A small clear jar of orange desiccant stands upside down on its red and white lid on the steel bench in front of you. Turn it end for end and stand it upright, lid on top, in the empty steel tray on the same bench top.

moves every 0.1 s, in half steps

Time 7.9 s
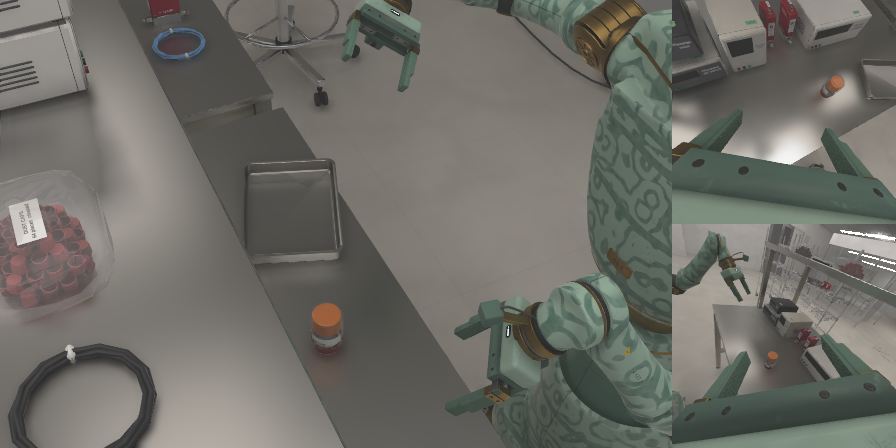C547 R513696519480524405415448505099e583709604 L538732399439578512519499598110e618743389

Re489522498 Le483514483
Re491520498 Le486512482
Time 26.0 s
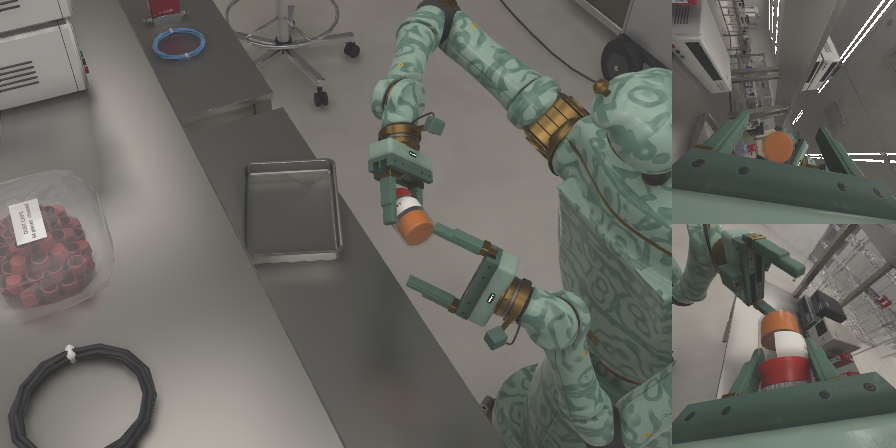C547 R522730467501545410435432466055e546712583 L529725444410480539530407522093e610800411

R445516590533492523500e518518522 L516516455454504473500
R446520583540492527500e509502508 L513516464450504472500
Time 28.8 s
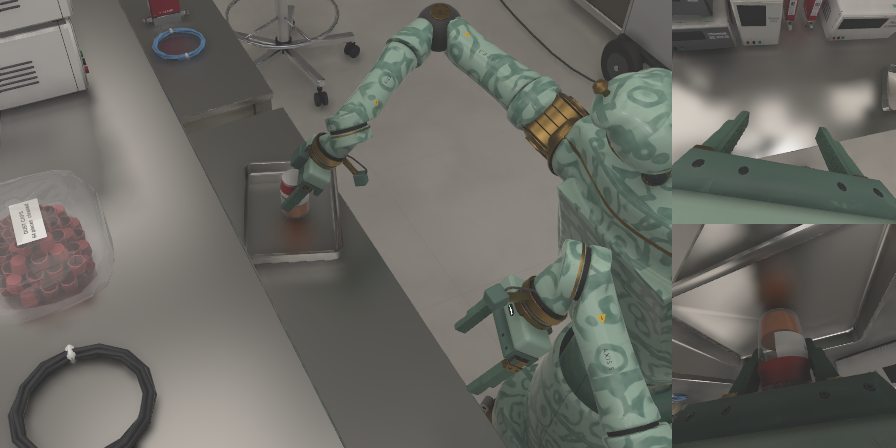C547 R472781532444583503496501400055e547717586 L543740410443582496493500600093e600732355

R503524500
R501520499
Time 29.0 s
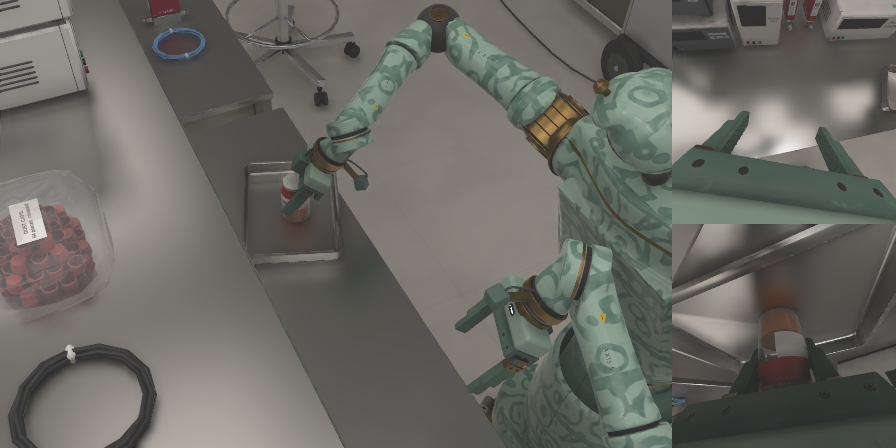C547 R472783532444583503496501400055e546717585 L543740410443582496493500600093e600732355

R500516500
R501516501
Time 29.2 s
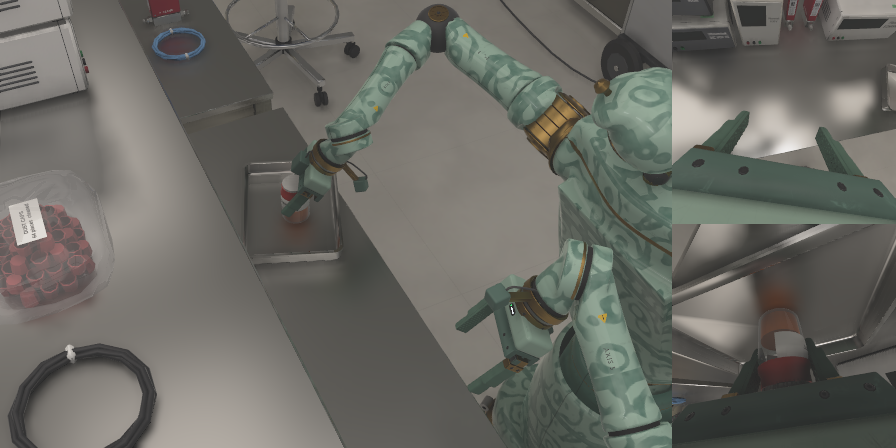C547 R472784532444583503497501400055e546717585 L543740410443582496493500600093e600732355

R503518503
hold
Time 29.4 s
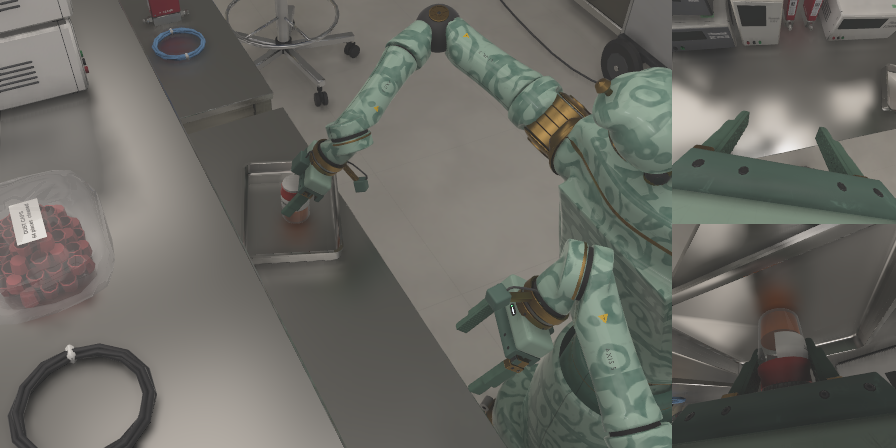C547 R472784532443582503497501400055e546717585 L543740410443582496493500600093e600732355

hold
hold
R501510501500500500522
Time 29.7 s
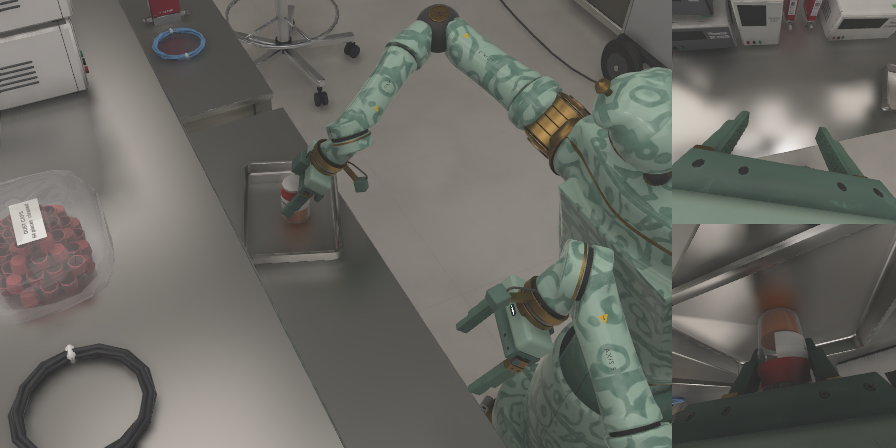C547 R472784532443582502497501400055e546717585 L543740409443582496493500600093e600732355

R503502500500500500540
R500494500501500501533
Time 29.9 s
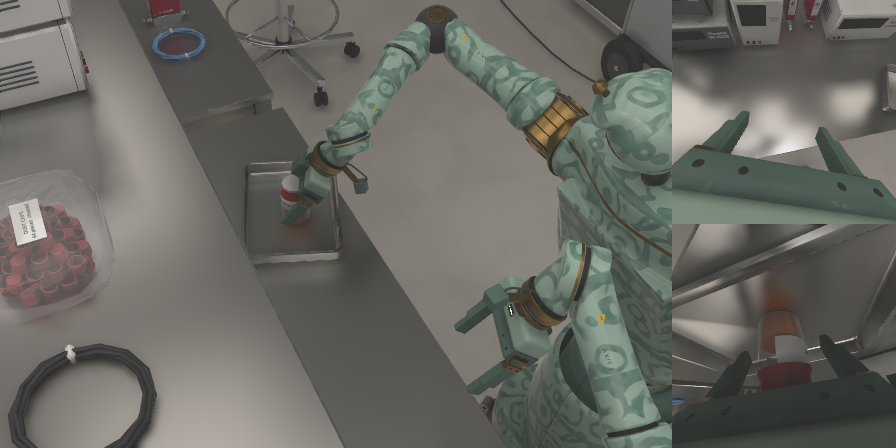C547 R472784532444583503497501400099e546718585 L543740410443582496493500600093e600732355

hold
R501496501500500500500
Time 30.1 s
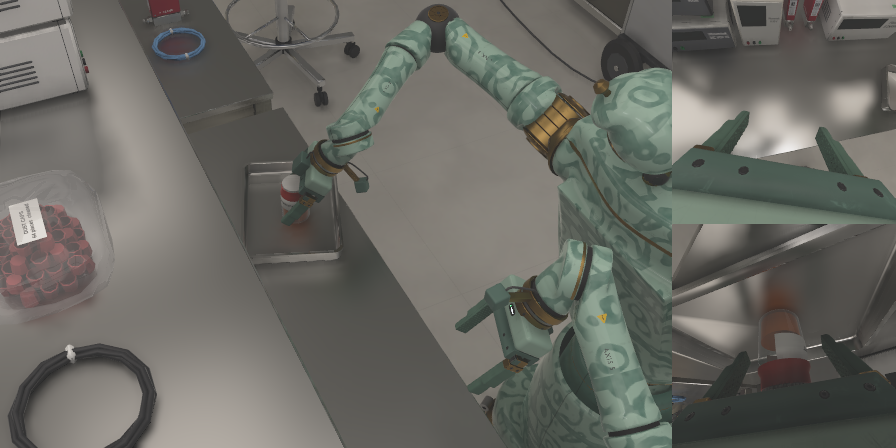C547 R472784532443582503497502400099e546717585 L543740410443582496493500600093e600732355

R503496500
R513476501
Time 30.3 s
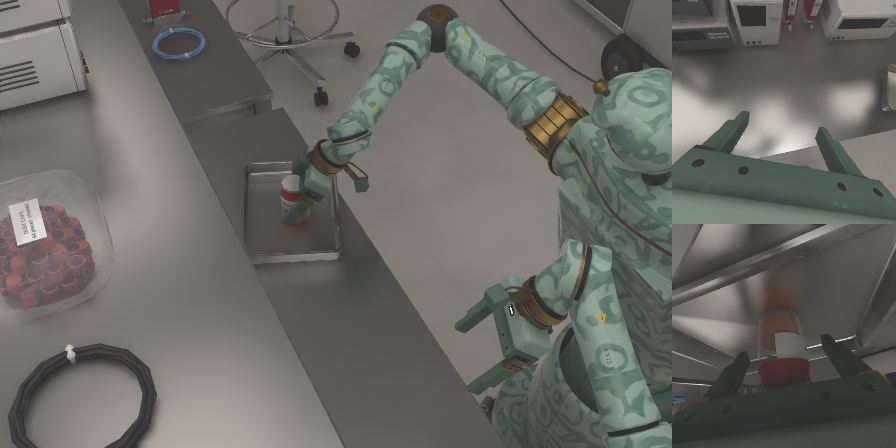C547 R472783532444583503497501400099e546717585 L543740410443582496493500600093e600732355

R527450500
R538424499e530508526
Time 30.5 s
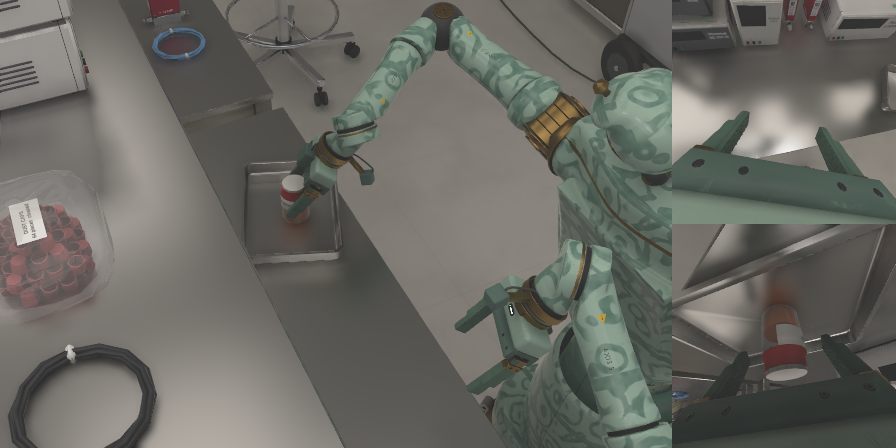C547 R476777532443582503497501400099e548717587 L543740410443582496493500600093e600732355

R547412498e530514526
R547410498e525508520
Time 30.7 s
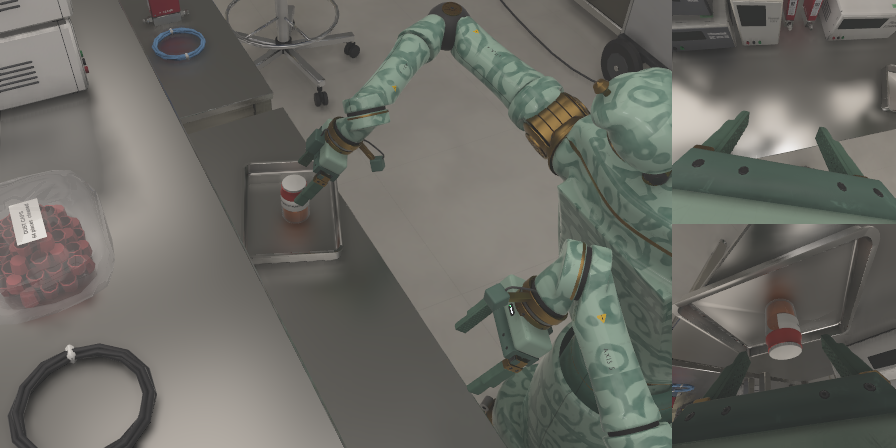C547 R481768532443582502497501400099e552719590 L543740410443582496493500600093e600732355

R544414499
R538428499
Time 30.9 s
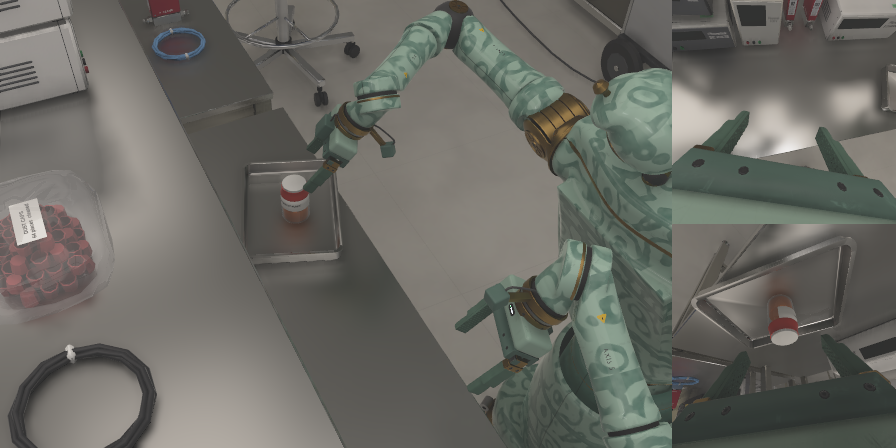C547 R485759532443582502497501400099e554719591 L543740410443582496493500600093e599732355

R531444498
R518468500
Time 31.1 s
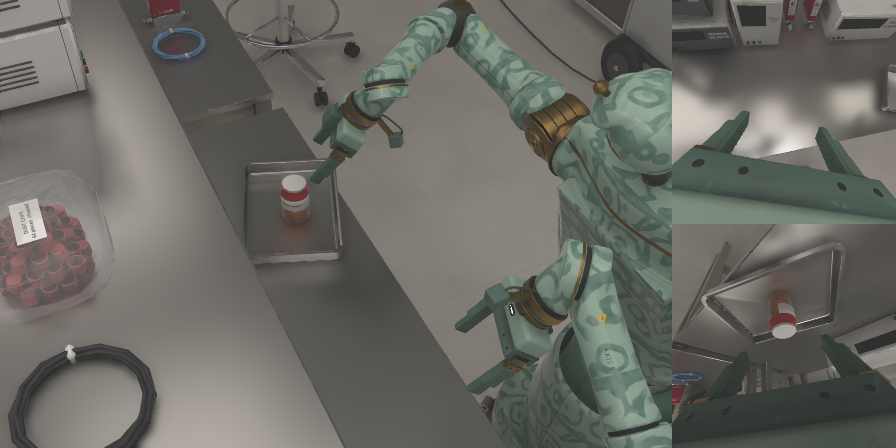C547 R487754531443582503497501400099e555719592 L543740410443582496493500600093e599732355

hold
hold
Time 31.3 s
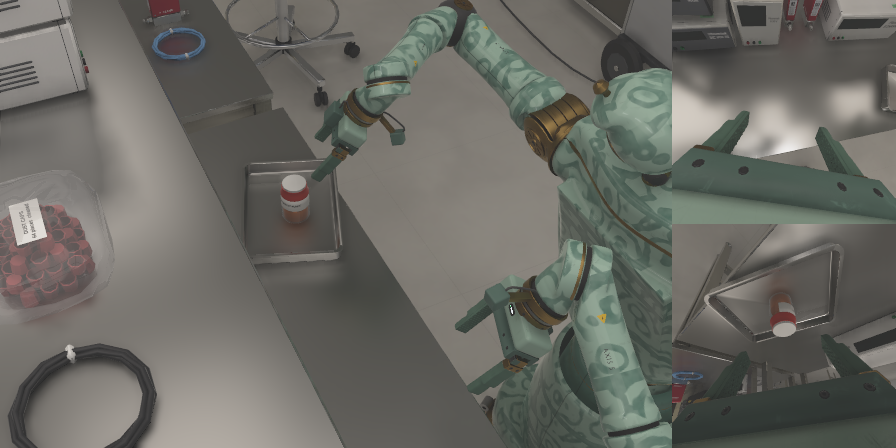C547 R488754532444582503497501400099e555718592 L543740410443582496493500600093e599732355

hold
hold
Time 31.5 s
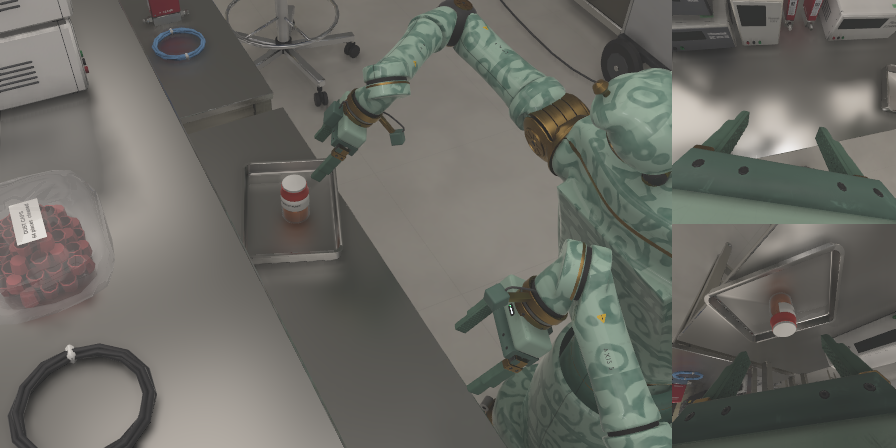C547 R488754532444583503497501400099e555718592 L543740410443582496493500600093e599732355

hold
hold
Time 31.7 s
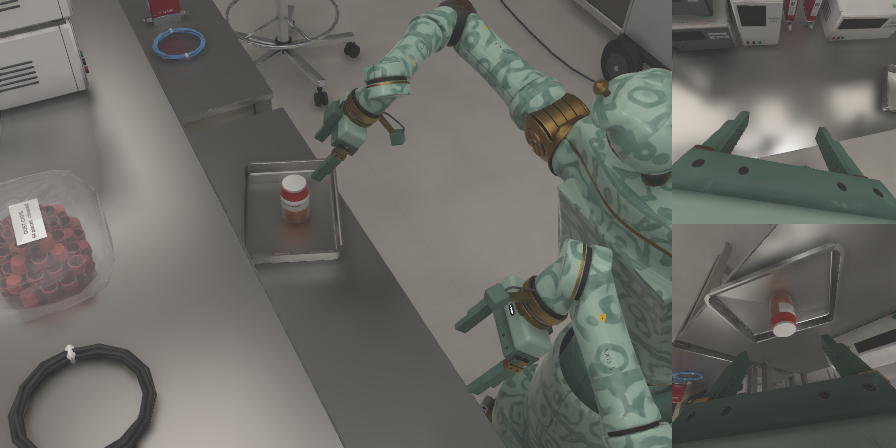C547 R488754532444583503497501400099e555718592 L543740410443582496493500600093e599732355

hold
hold
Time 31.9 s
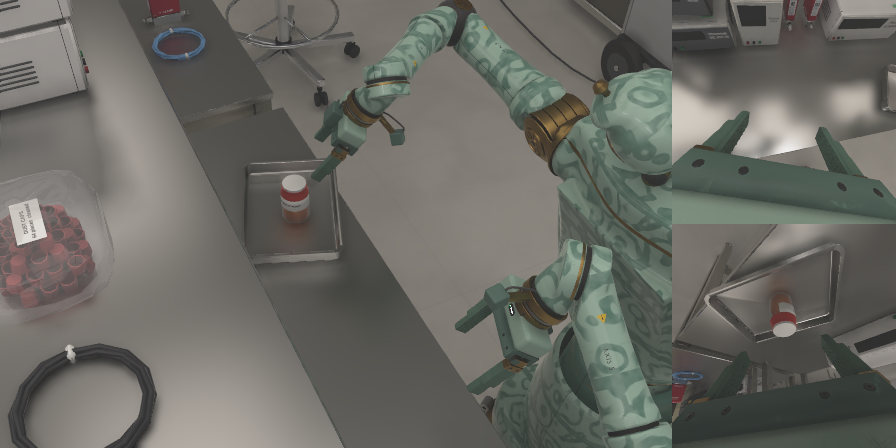C547 R488754532444583503497501400099e555718592 L543740410443582496493500600093e599732355

hold
hold
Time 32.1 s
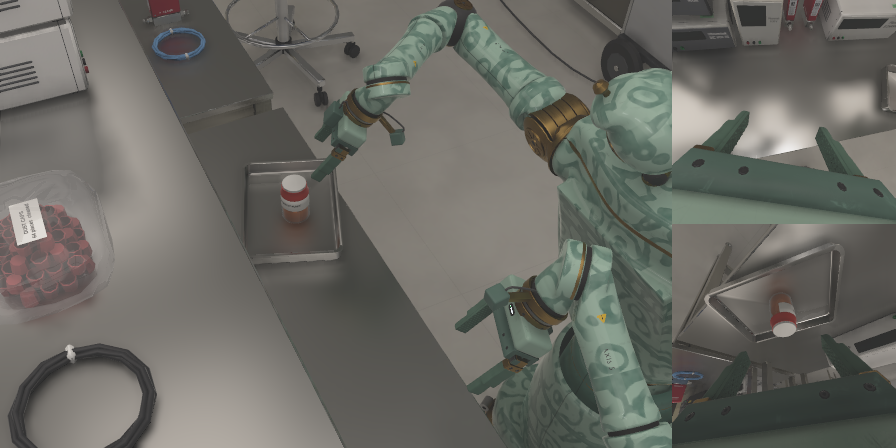C547 R488754532444583503497501400099e555718592 L543740410443582496493500600093e599732355

done
